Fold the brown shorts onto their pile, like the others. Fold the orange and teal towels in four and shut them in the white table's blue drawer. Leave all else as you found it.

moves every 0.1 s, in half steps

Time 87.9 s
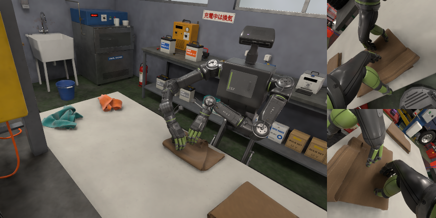C528 R536676478500600500565500424052t515513625i521580626m504581625r488581622l472582609e527628568 L563672495512598513568482571096t515513623i522394624m504393625r487393621l472396602e640640469

R502502499
R503504501
hold
R503502501
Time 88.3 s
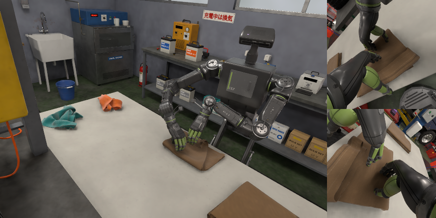C528 R536677478500600500565500424052t515513625i521580626m504581625r488581622l472582609e527629568 L563672495512598513568482571096t515513623i522394624m504393625r487393621l472396602e640640469

R503502501
R503504501
hold
R503502501
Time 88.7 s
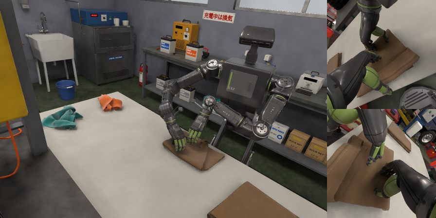C528 R536678478500600500565500424052t515513624i521580626m504581625r488581622l472582609e528629568 L563672495512598513568482571096t515513623i522394624m504393625r487393621l472396602e640640469

R503502501
R503502501m500499500
hold
hold
R503502501
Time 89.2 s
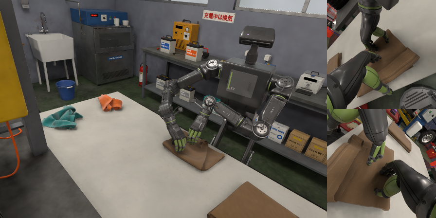C528 R536678478500600500565500424051t515514624i521580626m504580625r488581622l472582609e528629568 L563672495512598513568482571096t515513623i522394624m504393625r487393621l472396602e640640469

hold
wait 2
Rm499499500
L503502501
L503510501
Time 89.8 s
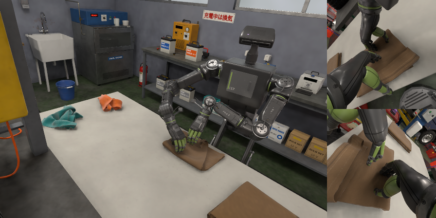C528 R536678478500600500565500424051t515513624i521580626m503580625r488581622l472582609e528630568 L563673495512598513568482571096t515513623i522394624m504393625r487393621l472396602e640640469

Rm500499500 L503516501
L502516499
R503500501 L503512501
L506506504
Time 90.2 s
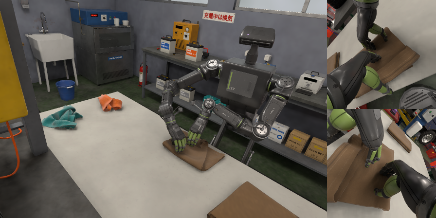C528 R536678478500600500565500424051t515513624i521580626m504580625r488581622l472582609e528630568 L564676495512598513568482571096t515513623i522394624m504393625r487393621l472396602e641642470

L511502508
Rm501499500 L516500514
Ri500501499 L520500519
L521500521
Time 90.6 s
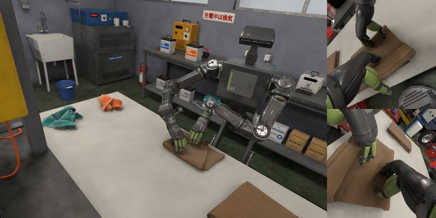C528 R536678478500600500565500424051t515513624i521580625m504580625r488581622l472582609e528630568 L567677499512598513568482571096t515513623i522394624m504393625r487393621l472396602e642643471

L523500520
Rt501501499 L521500521
L520498519
Ri501500501 L521498521
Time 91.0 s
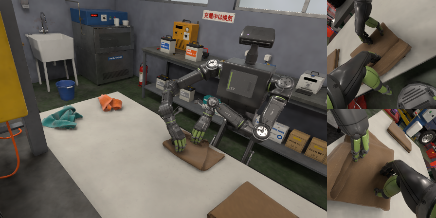C528 R536678478500600500565500424051t515514624i521580625m505580625r488581622l472582609e528630568 L571677503512598513568482571096t515513623i522393624m504391625r487393621l472396602e644645472

L521498521i499501500m500502500
Rm499500500 L521498521
Rt500500501 L521498521m500507501
Ri499500500m499501500 L521496521i500501501
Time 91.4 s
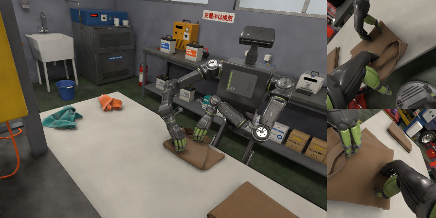C528 R536678478500600500565500424051t516514624i522581625m504579625r488581622l472582609e528630568 L575676507512598513568482571096t515513623i521394624m504394625r487393621l472396602e645647473

Ri499499500 L521498521i500500501
Rt499499500 L521500521m500500501
Rt499499500 L521500521
L521500521m500506501
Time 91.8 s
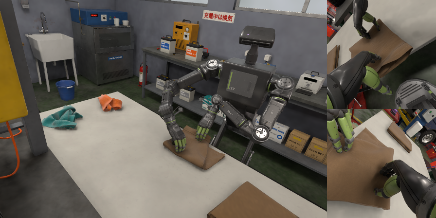C528 R536678478500600500565500424051t516514624i521580625m504580625r488581622l472582609e528630568 L579676511512598513568483571096t515512623i521395625m504390625r487393621l472396602e645649474

L522500523m499509501
Rm500501500 L521496521m500502500
Rm500501501 L520496519m500499500
L520498519
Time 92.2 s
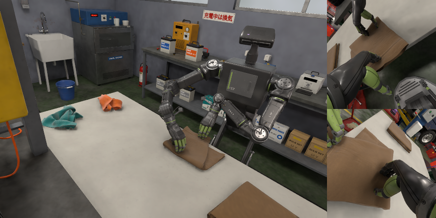C528 R536678478500600500565500424051t516514624i521580625m504580625r488581622l472582609e528630568 L583676516512598513568482571096t515512623i521396625m504395625r487393621l472396602e646651476

Rm501501501 L520500519
Rt498499500 L520500519
L516498514
Ri501500500 L509498509
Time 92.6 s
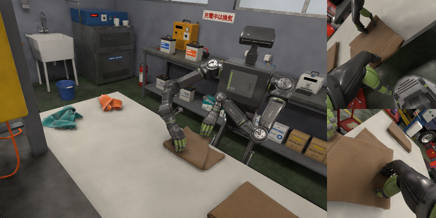C528 R536678478500600500565500424051t515514624i521580625m504580626r488581622l472582609e528630568 L587676519512598513568482571096t515512623i521396625m504394625r487393621l472396602e647653478

Rm500501500
hold
hold
L502498499e489476477
hold
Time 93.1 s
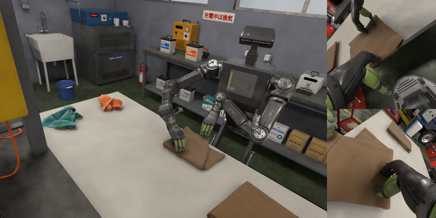C528 R536678478500600500564500424051t515514624i521580625m504580625r488581622l472582609e528630568 L587677520512598513568482571096t515512623i521396625m504394625r487393621l472396602e646651476

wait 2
Ri499500500m500502500
Rt499498501
hold
Rm500501500
Rt499499500
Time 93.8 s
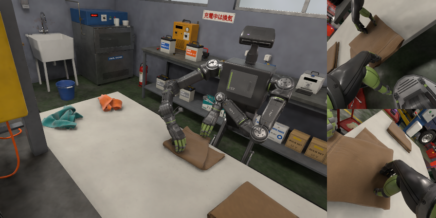C528 R536678478500600500565500424051t515514625i521580625m504581625r488581622l472582609e528630568 L587677519512598513568482571096t515512623i521396625m504394625r487393621l472396602e645650475

hold
Rt499499499
hold
hold
Ri501500499
hold
hold
Rm500500501
Rt498499500i500500501
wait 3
Rt499499500m500500499
hold
Ri499500500
hold
hold
Rm500500501
hold
Rr500500499
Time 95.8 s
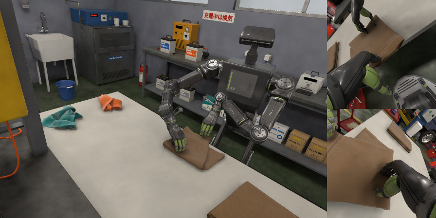C528 R536678478500600500565500424052t515513624i521580625m504580625r488581622l472582609e528630568 L587677519512598513568482571096t515512623i521396625m504394625r487393621l472396602e645650475

Lt500499501i501500500m500501500r500501500l500501501
Rt499500500i501500500 L502486499498500501500e488478484
L503472496495500504500t500496502i500502501m500502500r500503500e473450467
Rr500500501 L504460494494500505500t500488503i500503501r500506500l500504502e465434459
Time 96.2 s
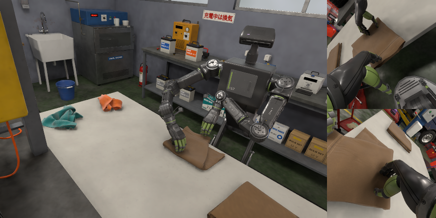C528 R536678478500600500565500424051t515514624i521580625m504580625r488581621l472582609e528629568 L587673519510599511569485571096t515509624i521398625m504396625r488396621l472397603e642645472

L505456491492500506500t500499500i500499500r500502500l500501501e465430461
L502464486494500505500t500496501i500501500m500501500r500504500l500504502e480442468
L501478479495500504500t500482502i500508502m500505500e496460473
L498488470495500504500t500497500i500501500r500504500l500501500e506464471
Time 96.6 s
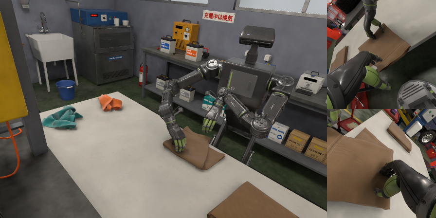C528 R536678478500600500565500424051t515514624i521580625m504580626r488581622l472582609e528629568 L587667515506600506569491572079t515496626i521405627m504399625r488401621l472401605e638632465

L498492463497500504500t500501499i500500499m500505500r500505500l500502501e510460466
L494492461497500504500t500505498i500501498m500505500r500505500l500503502e511454463
L491492455497500504500t500500499i500502498m500505500r500505500l500506503e514450464
L491494451497500504500t500497500i500503498m500505500r500504500l500502501e522460467
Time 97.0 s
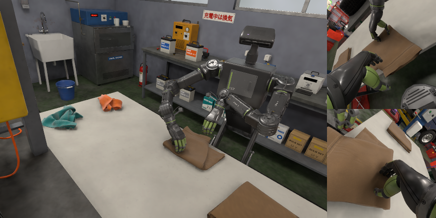C528 R536678478500600500565500424051t515514624i521580625m504580626r488581622l472582609e528630568 L585666505504600504569495572078t515500624i521408626m504405625r488407621l472406607e640622457

Ri499500500m500500499 L491494449497500504500t500496500i500500499m500505500r500505500l501504502e528474471
L489494450495500504500t500496500i500503500m500505500r500504500l500504501
L485496447495500504500t500496500i500504500m500505500r500505500
L483498448497500504500t500496500m500505500r500504500l500504501
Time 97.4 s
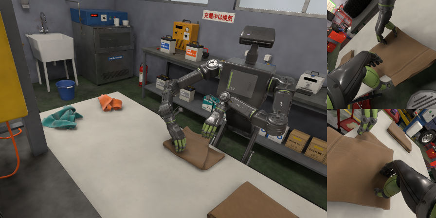C528 R536678478500600500565500424051t515514624i520580625m504580625r488581622l472582609e528630568 L581665494501600501569498572068t515495625i521412626m504412625r488413621l472410609e646618452

L483498451497500504500t500496500i500504500m500505500r500505500l500505501
Rm500500501 L476506447t500496500i500504500m500505500r500504500l500505500
Ri501500500r500500499 L469518442t500496500i500504500m500505500r500505500l500505500e515494490
L474530452t500496500i500504500m500504500e511500495
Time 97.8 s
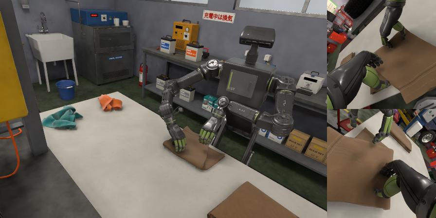C528 R536678478500600500565500424051t515514624i521580625m504580625r488581621l472582609e528630568 L575668481501600500569500572058t515490625i521417626m504418625r488419621l472417609e651617449

L483536470t500496500i500504500
L491538487t500494500m500502500
Rr500500501 L498536496t501482498i500509499m500506499
L503524501t500499500i500501500m500501500
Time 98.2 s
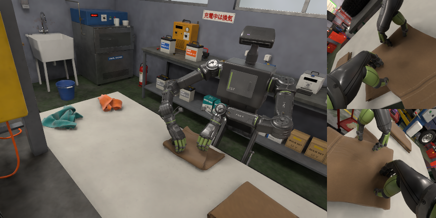C528 R536678478500600500565500424051t515514624i521580625m504580625r488581622l472582609e528630568 L573676479500600500569500572039t515478624i521424625m504423625r488420621l472418609e652620449

L503508501t500505500i500498500m500499500
Ri500501500
hold
Lm500499500
L503500501
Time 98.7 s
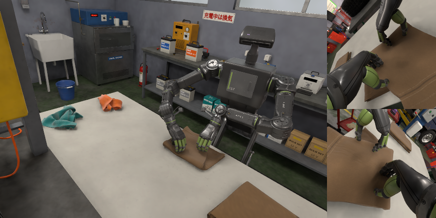C528 R536678478500600500565500424051t515514624i521580625m504580625r488581622l472582609e528630568 L573677479500600500569500572051t515486624i521420625m504421625r488420621l472418609e652621449

R503502501 L503502501
Rt500500501 L503504501
L503504501
R501502502 L502504499
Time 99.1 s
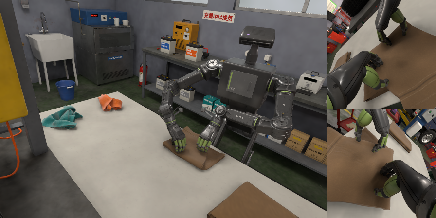C528 R536678478500600500564500424051t515514625i521580625m504580625r488581622l472582609e528630568 L573678479500600500569500572051t515486624i521420625m504420625r488420621l472418609e652621450

R501504502 L502504499
Rm500501500 L503504501
Rt499499499i499500500 L501502502
L500502500
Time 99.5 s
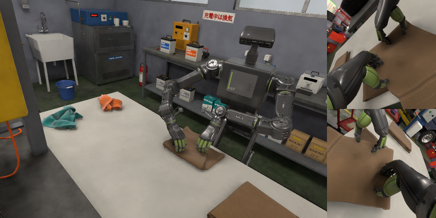C528 R536678478500600500565500424051t515514625i521580625m504580625r488581622l472582609e528630568 L573679479500600500569500572051t515486624i521420625m504420625r488420621l472418609e652622450

L502504499
R503502501 L503504501
Rr500500499 L503504501
hold
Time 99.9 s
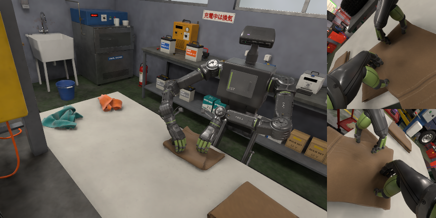C528 R536679478500600500565500424052t515513624i520580625m504580625r488580622l472582609e528630568 L573680479500600500569500572051t515486624i521420625m504420625r488420621l472418609e652622450

Ri501500500
hold
Rr500500501
hold
Ri500500501m500500501
hold
Lm499500501
R501502502500502500500 L502502499500502500500t500501500i501500500
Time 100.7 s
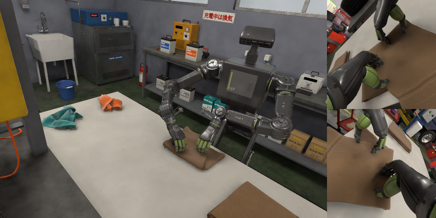C528 R536678478500600500564500423051t515513624i521579626m504580626r488581622l472582609e528630568 L573680479500600500570500572051t515486624i521420625m504420626r488420621l472418609e652622450

R501504502500506500500 L501502493500506500500
R499502503501510502500 L501502488500510500500
R499502503501514502500i500501500m500501500 L500502482500512500500m500499500
R499504503502516499500t500500501i500501499 L500502478500516500500i500499500m500498500
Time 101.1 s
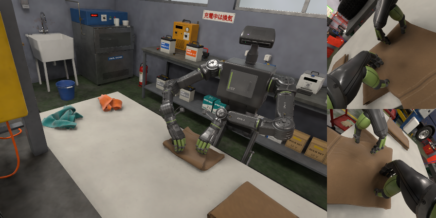C528 R536678478500600500558500418052t514513624i521580626m504580626r488581622l472582609e527630570 L573680476500600500575500566051t516487624i521421625m504422625r488420621l472418609e654621449

R500502504502520499500 L498502474500520500500
R500502504501522502500 L498502474499520498500t499499500i500498500
R502504504501522502500t501500500 L500502473500520500500m500497500
R502504504500522500500 L500502473500522500500
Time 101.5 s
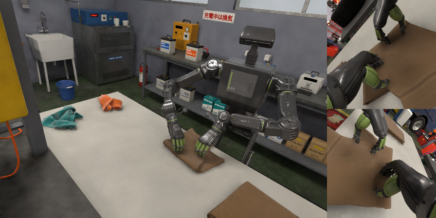C528 R536679479500600500544500410051t514514625i521580625m504581626r488581622l472582609e527630573 L572680471500600500585500553051t516486624i521421625m504421625r488420621l472418609e659619446

R504502505500522500500m500499500 L500502473500522500500t498499500
R504502505501520502500 L500502473500520500500i499498500
R506504504500520500500t502499500 L498502474500520500500
R509504505502522499500 L499502476500520500500
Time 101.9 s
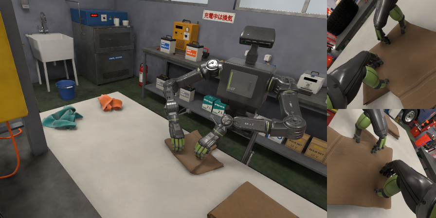C528 R537679479500600500530500405051t514514625i521580625m504581625r488581622l472582609e527631576 L571680466500600500592500539051t515486624i521420625m504420625r488420621l472418609e663616444

R509502505502522499500 L501502475498520501500i500499501m500498501
R509502505500522500500m500499499 L501502475497522499500
R512502505500522500500 L499502476499522498500
R512504505500522500500t501499499 L500502478500520500500t498501500
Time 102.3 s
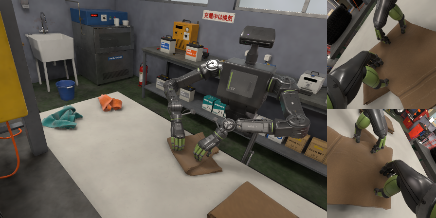C528 R539679480500600500514500401051t515514625i521580625m504580625r488581622l472582609e527632578 L570680461500600500597500524051t515485624i521420626m504420625r488420621l472418609e665613443

R513502505501522502500i500499500 L500502478500520500500
R516502505503522501500r500500499 L501504479500520500500
R519504506502520499500t501499500 L501502479500520500500i500500499m500499500
R519502506500520500500m500500501 L501502479499522498500
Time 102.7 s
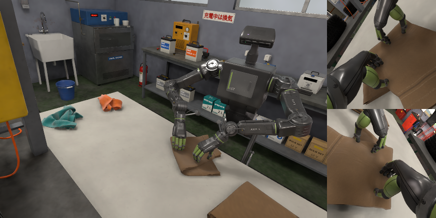C528 R542679481500600500498500400052t515513624i521580625m504580624r488581621l472582609e528633579 L569680458500600500600500508051t515486624i521420625m504420625r488420621l472418609e666611442

R519502506500522500500t501499501 L502502481499522498500
R519502506502522499500 L503502483500520500500t499502500m500499500
R521502507502522499500 L503502483500520500500i500501500
R523504506500522500500r500500501 L503502483500520500500
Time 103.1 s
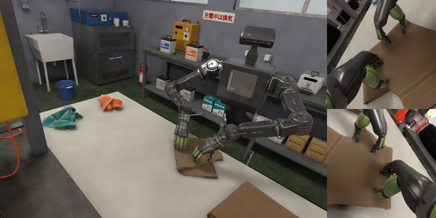C528 R545679482500600500482500402052t515514624i521580625m504580625r488581621l472582609e530636579 L569681454500600500600500492052t515486624i521420625m504420625r488420621l472418609e665609442

R524504508500520500500 L504502485500522500500t499502500
R526504507502520499500 L503504488499522498500
R527504509502522499500t501499500 L505504491499520498500m499500500
R527502509502522499500 L507502492500520500500i499501501
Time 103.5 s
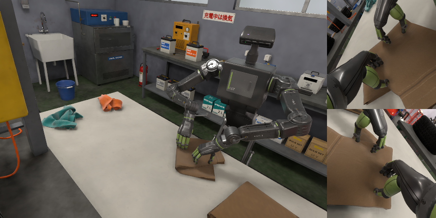C528 R550679483500600500467500406051t515514624i521581625m504580625r488581622l472582609e532640578 L569681452500600500597500477052t515486624i521420625m504420625r488420621l472418609e665610442

R529504508500522500500i501498501 L507502492500522500500
R531504509500522500500r500500499 L508504494500522500500m500500501
R532504511502522499500 L507504496499522498500i500502500
R531504509502520499500 L507504496497522499500t500501501
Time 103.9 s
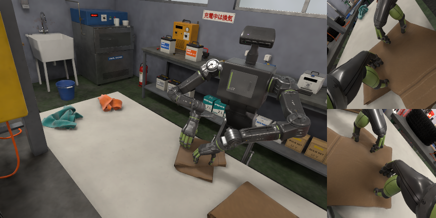C528 R555679484500600499454499411051t515514624i522580626m504580625r488581621l472582609e536644576 L570680451500600500593500463052t515486624i521420626m504420626r488420621l472418609e664612443

R534504510502520499500 L507504496500522500500
R534504510502522499500 L507504496500520500500t500501500
R534504510502520499500t500499500i500498499m500499500 L508504498499520498500
R535504512502518499500r500500501 L509504500499520498500
